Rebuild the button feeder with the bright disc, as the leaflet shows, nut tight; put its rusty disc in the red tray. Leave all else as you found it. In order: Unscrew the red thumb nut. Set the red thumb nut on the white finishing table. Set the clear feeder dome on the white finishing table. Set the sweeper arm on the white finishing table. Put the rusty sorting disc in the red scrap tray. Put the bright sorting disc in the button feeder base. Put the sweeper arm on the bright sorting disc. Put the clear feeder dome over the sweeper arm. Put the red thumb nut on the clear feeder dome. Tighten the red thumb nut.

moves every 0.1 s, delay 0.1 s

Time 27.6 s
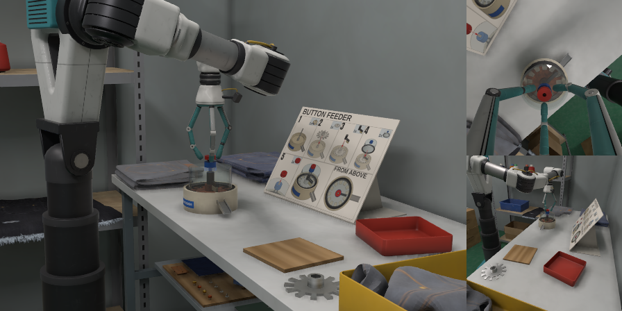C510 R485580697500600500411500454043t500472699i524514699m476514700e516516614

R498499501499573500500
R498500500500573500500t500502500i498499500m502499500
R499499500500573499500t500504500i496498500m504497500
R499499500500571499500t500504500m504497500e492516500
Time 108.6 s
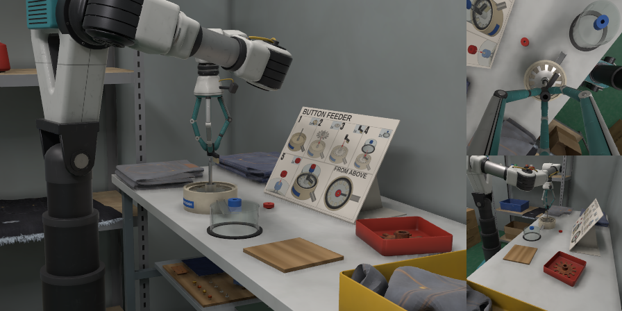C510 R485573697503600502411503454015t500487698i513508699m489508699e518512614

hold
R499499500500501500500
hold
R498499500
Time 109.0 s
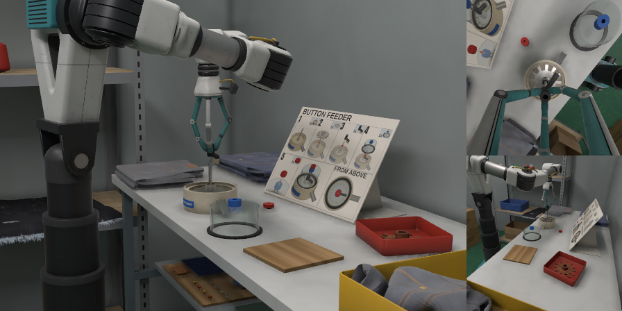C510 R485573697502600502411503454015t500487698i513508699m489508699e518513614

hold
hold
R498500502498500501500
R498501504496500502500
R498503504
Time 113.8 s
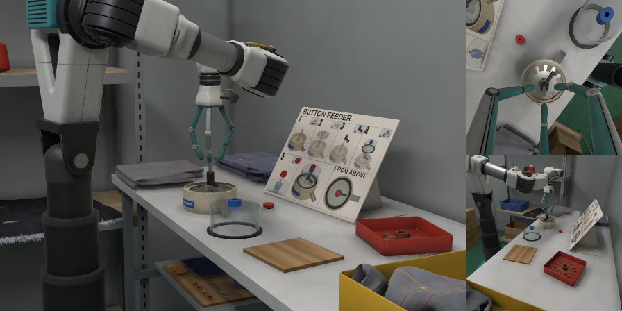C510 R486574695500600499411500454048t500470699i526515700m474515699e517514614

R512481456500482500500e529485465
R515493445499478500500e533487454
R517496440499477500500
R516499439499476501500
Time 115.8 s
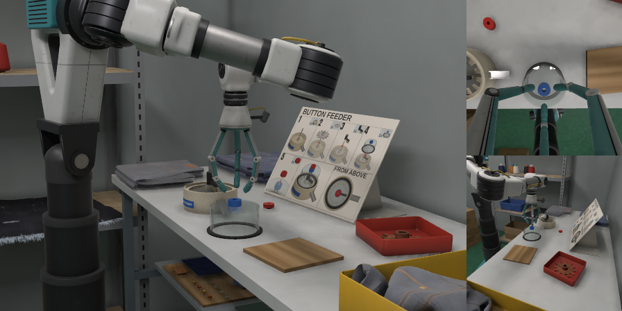C510 R502588639500600500490500401047t500470699i526515700m474515699e536514557

hold
R498503500
R498508500
R498516500
R498521500
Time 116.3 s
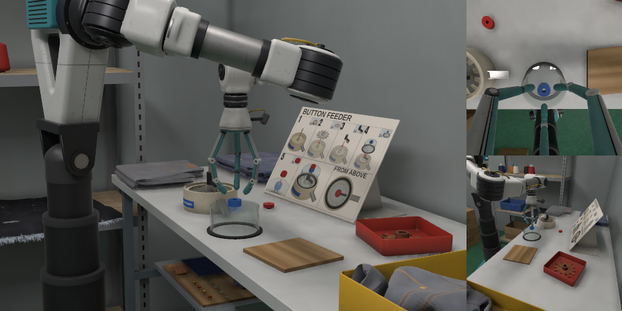C510 R502592639500600500490500401047t500470699i526515700m474515699e536515557

R498520500
R498515500t500502500i497499500m502499500
R498509500t500505500i495498500m504498500
Ri496497500
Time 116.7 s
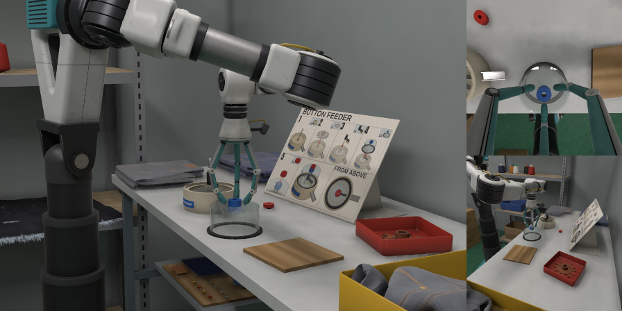C510 R502597639500600500490500401041t500473699i523513700m477514699e535518557

Rt500505500i496497500m504498500
R499500500t500505500i496497500m504497500
Rt500505500i495498500m504497500
Rt500505500i496498500m504498500
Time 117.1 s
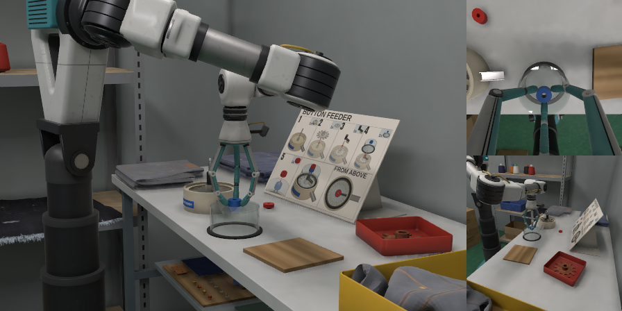C510 R502597639500600500490500401030t500479700i518510700m481511700e535518557

Rt500499500i495498500m504498500
Rt500505499i493496498m507496498
Rt500513496i483490494m517490494
Rt500522492i474485488m526485489
Rt500523492i473485488m527484488
Rt500521492m528484488
R499495501t500520493
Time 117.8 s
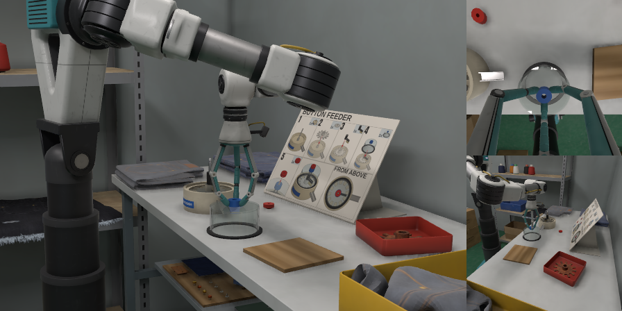C510 R502597639500600500490500401026t500481699i516509699m482510699e535518557

R499488501
R499475501500497500500
R498458500500492500500
R498443501500486500500
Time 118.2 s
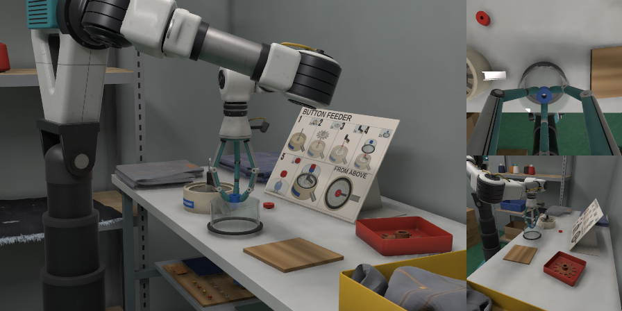C510 R502591639500600500493500400026t500481698i516509699m482511699e536515557

R498432502500482500500
R496430507500479500500
R493433516500477500500i473486488m527482487
R489442529500476500500
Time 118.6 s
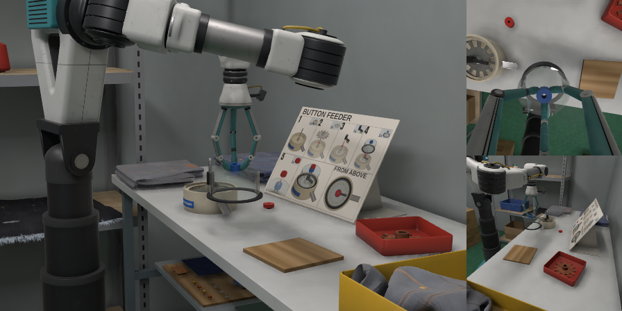C510 R501567642500600501518501402026t500481698i516509699m482510699e538505561

R486455544499476500500e499474551
R482469556499476500500
R480482564499477500500
R478492569500478500500
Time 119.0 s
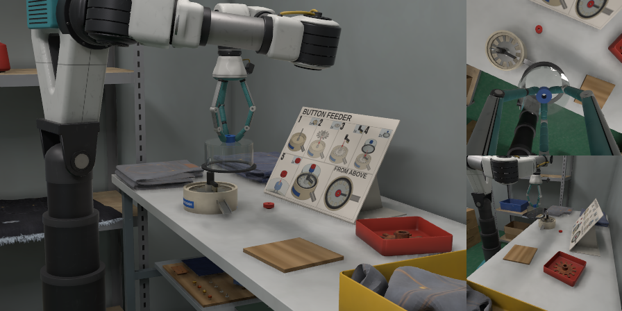C510 R497558657500600499541499409026t500481698i516509699m482510699e537498580

R477497570501479500500
R477498571501480499500
R478498570501480499500
R479504566501480499500
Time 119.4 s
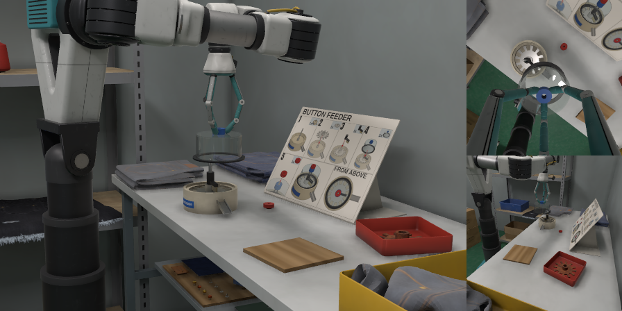C510 R489557683500600499563499423026t500481698i516509699m482510699e529496602

R482512558501479500500
R486524543501480500500
R491534527502482500500
R495539513502485500500
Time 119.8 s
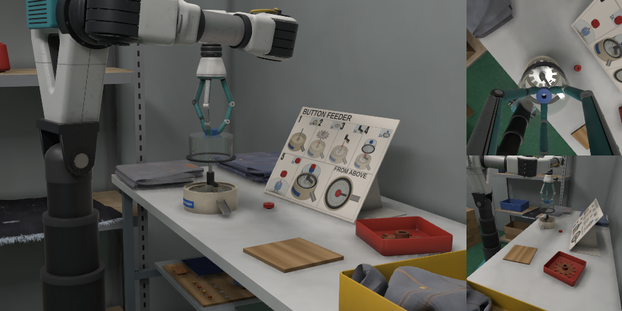C510 R485565697500600499579499439026t500481698i516509699m482510699e521498615

R497536505502488500500
R498527501501491500500t500519494m528484488
R499516500
R499507500
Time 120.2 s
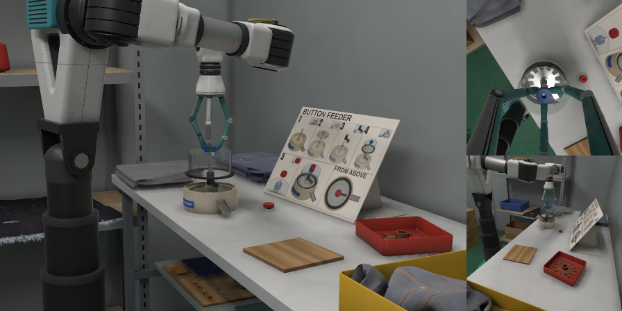C510 R485574698500600500584500446026t500481698i516509699m482510699e520503615

R499502500
hold
hold
hold
hold
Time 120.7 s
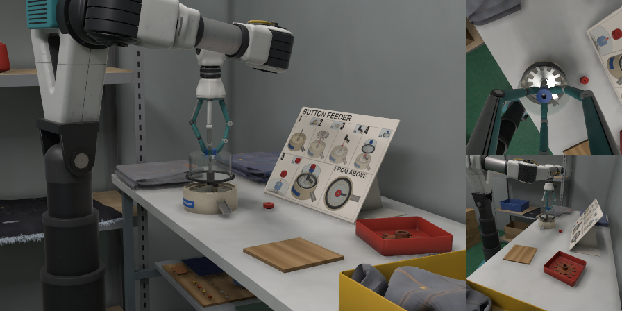C510 R485575698500600500585500447026t500481698i516509699m482510699e520503615

R498499500498500500500
R498500501497500500500
R498502501
R498504501
R498506500
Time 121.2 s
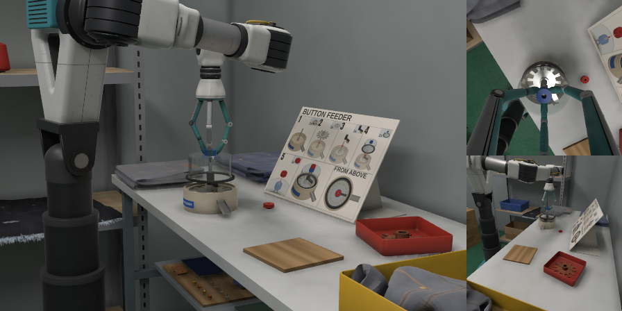C510 R485576698500600497585499447026t500481698i516509699m482510699e519503617

R499506500m529483487
R499506500
R499506500
R498506500
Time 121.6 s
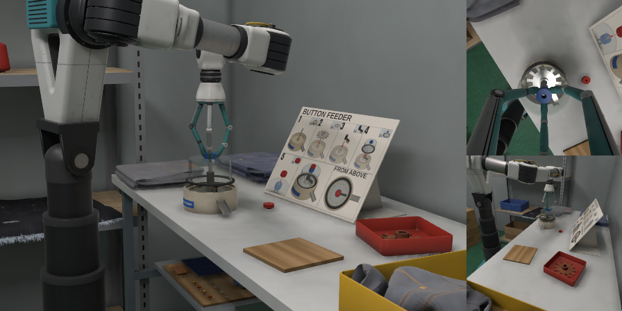C510 R485579698500600498585499447026t500481698i516509699m482510699e518504617

R498506500
R498506500
R499506500
R499506500
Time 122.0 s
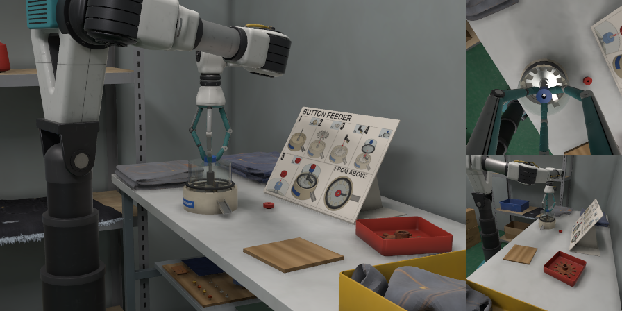C510 R485581698500600498585499447026t500481698i516509699m482510699e518506616

R499506500
R499506500
R499506500
hold
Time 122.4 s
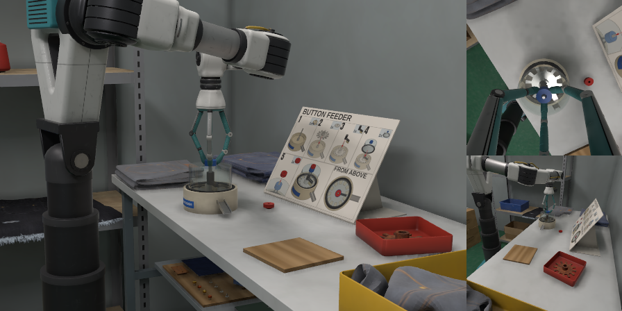C510 R485584698500600498585499447026t500481698i516509699m482510699e518507616

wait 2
R498500500t499514496i480490492m522487491
Rt500505499i493496498m508496498
Rt500499500i501500500m499500500
Rt500499500i501500500m499501500
Rt500498500i501501500m499501500
Rt500498500i501501500m498501500
Rt500498500i502501500
Ri502501500
R499499500i503502500m499501500
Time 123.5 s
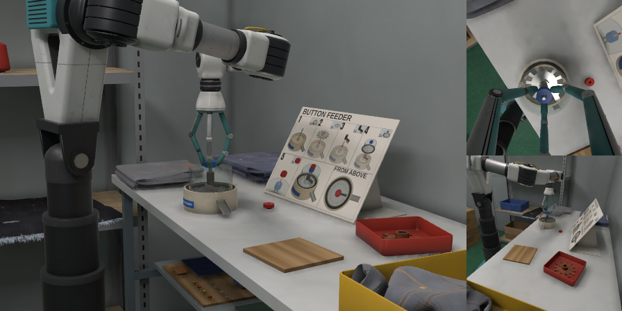C510 R485584698500600498585499447034t500477699i519511699m478512700e518507616

R499493500t500496500i508504500m496502500
R499486500t500495501i509505501m497502500
R501472500i505503501
R505463500500499500500t500498500i501500500
R519465499500493500500t500499500i498499500
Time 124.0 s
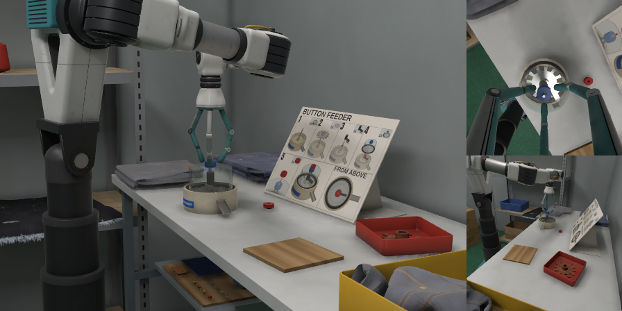C510 R485579698500600498585499447046t500472700i527516700m475514700e519504616

R533475497500486500500
R548487496500480500500
R556495495500477500500
R558500495500476500500
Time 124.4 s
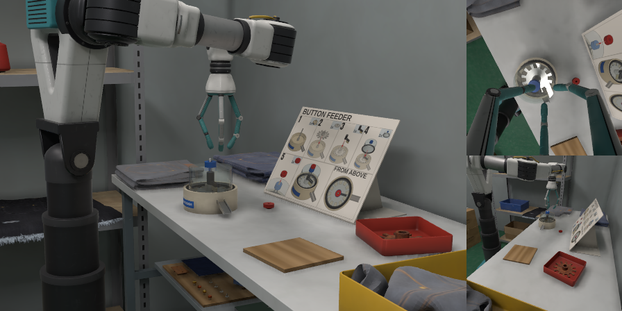C510 R497571697500600498592499461045t500471700i525514700m475514700e523499612

R555505496501476500500
R550511496501477500500
R543517496501477500500
R536525497501476499500
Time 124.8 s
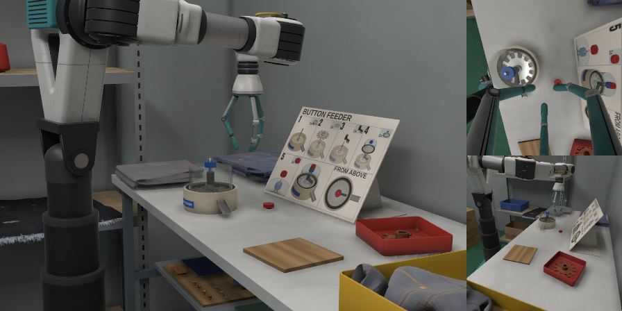C510 R517574695500600498599500490045t500471700i525514700m475514700e526499607

R529531498501476499500
R522538498501476500500
R515545499501477500500
R509551499501477500500
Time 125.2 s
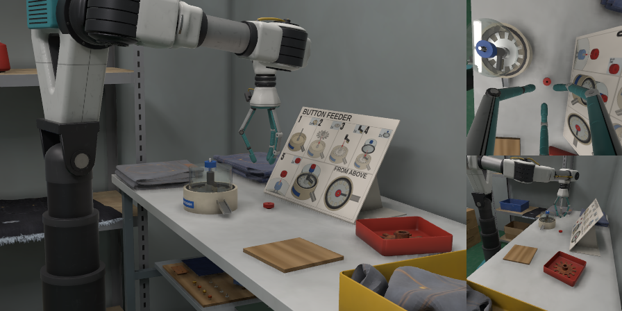C510 R525584694500600499599500514045t500471700i525514700m475514700e526504606

R503552499501478499500
R500544500501482499500
R498534500500486500500
R499521500500491500500
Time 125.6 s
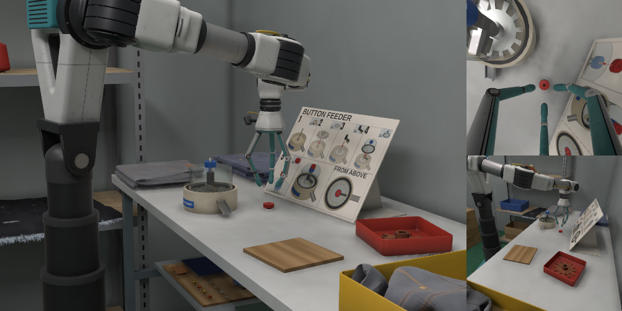C510 R527602694500600500592500538045t500471700i525514700m475514700e523512607

R499511500
hold
hold
hold
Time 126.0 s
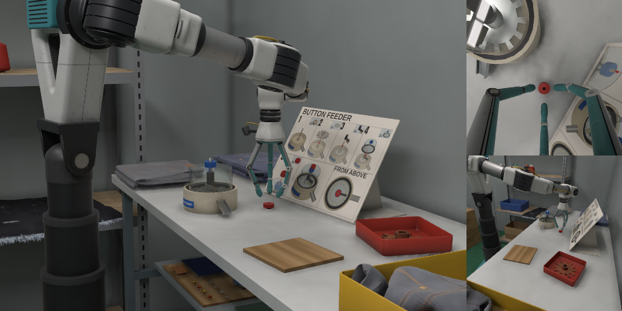C510 R527605694500600500591500542045t500471700i525514700m475514700e523513607

R499506500
R499513500
R499520500
R499522500t500503500i498498500m503498500
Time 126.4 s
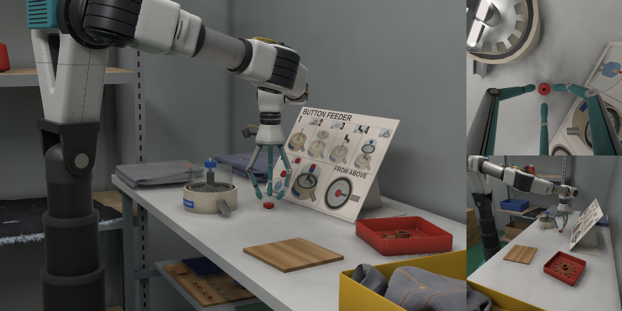C510 R527609694500600499591500542045t500471700i525514700m475514700e522515608

R499517500t500505500i496497500m505497500
R499511500t500505500i496497500
Rt500505500i495498500m505497500
Rt500505500i495498500m505497500
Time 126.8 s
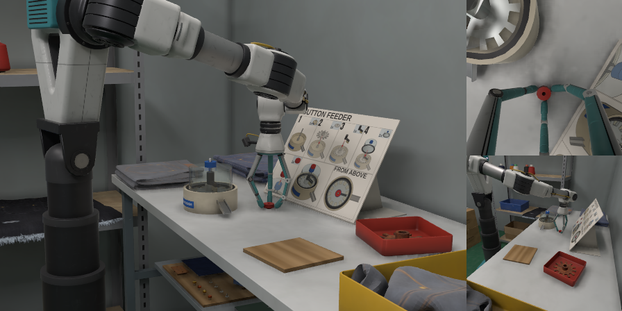C510 R527613694500600500591500542031t500478700i520511700m481511700e520517608

Rt500505500i495498500m505497500
Rt500505500i496497500m505497500
Rt500505498i495497498m506496498
Rt500512496i486491495m515491494
Rt500518493i477486490m523486489
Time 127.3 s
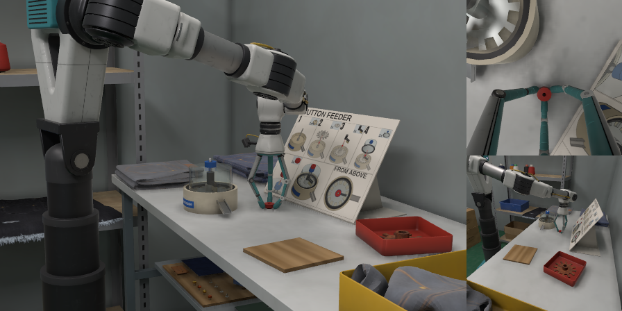C510 R527613694500600500591500542026t500481699i517510700m484509700e520517608

Rt500519493i476485490m524485489
hold
Ri476486490
R498495500m522485490
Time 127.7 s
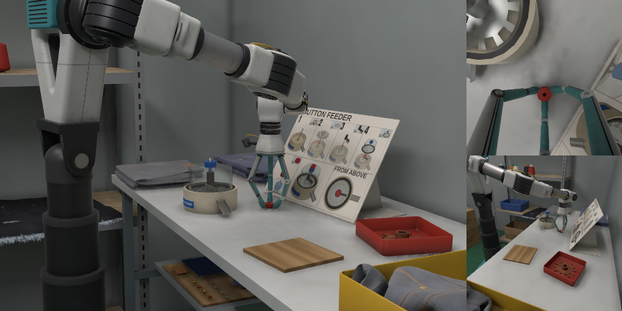C510 R527613694500600500591500542024t500481699i517510699m486510699e520517608

R498489500
R499477500500497500500
R499463500500492500500
R499449499500486500500
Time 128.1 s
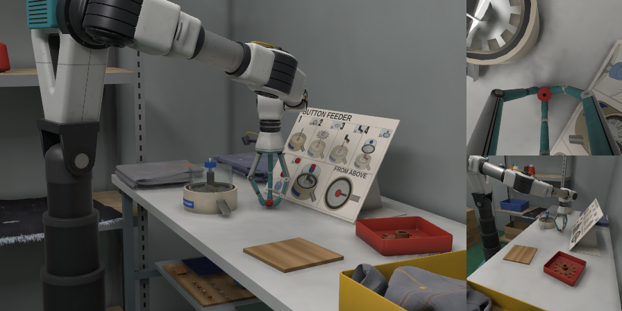C510 R527608694500600500590500544024t500481699i516510699m485510699e522514607

R498439500500481500500
R495436500500478500500
R490437501500477500500
R482444501500476500500
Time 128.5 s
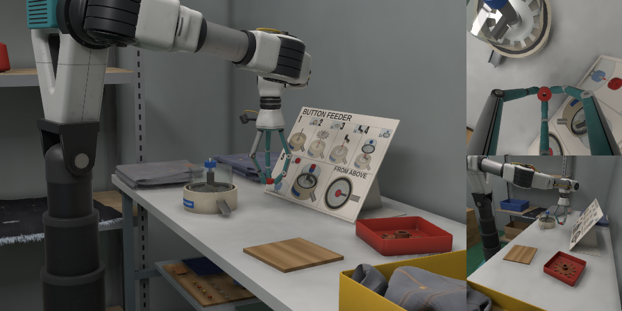C510 R526588694500600500577499564024t500481699i516510699m485510699e526504605

R473453501499476500500
R463464502499476500500
R452474503499476500500e496492508
R443483504500477500500t500518494i477485490m522484490e493498513
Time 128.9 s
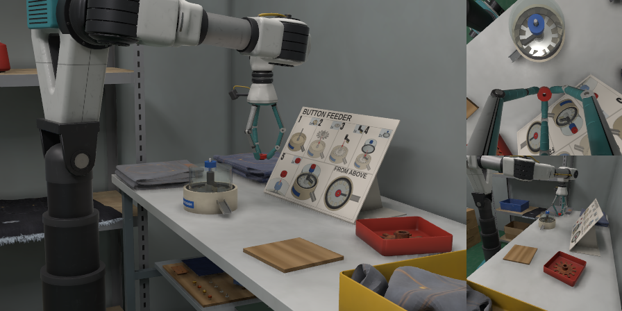C510 R516575695500600500557499582024t500481699i516510699m485510699e527498606

R436491504500477500500
R434496504500477500500
R435498504499478500500
R445502503499482501500
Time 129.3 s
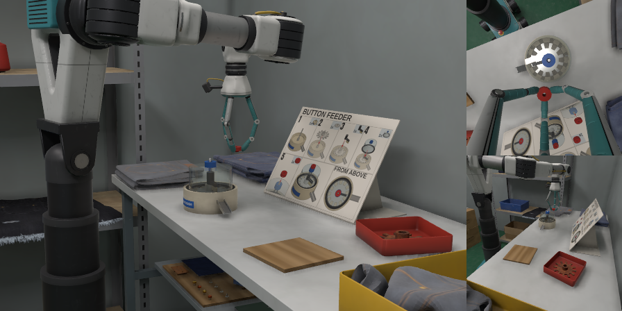C510 R495573696501600500534499594024t500481699i516510699m485509699e523498612

R461506502499488501500
R478509501500493501500
R489508501
hold
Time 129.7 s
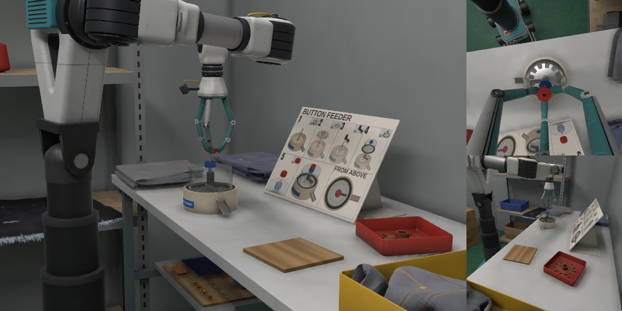C510 R485575697500600500523500597024t500481699i516510699m485509699e520500615

hold
R499500500
hold
Ri477484490m522483490
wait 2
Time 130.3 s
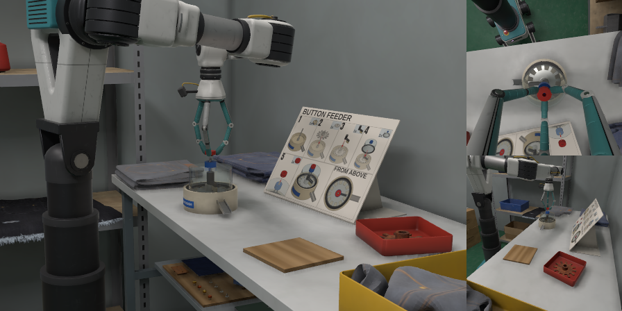C510 R485576697500600500523500597024t500481699i516510699m485509699e520500615

hold
R499500501
R499502501
R499504501
R498505500
R498506500
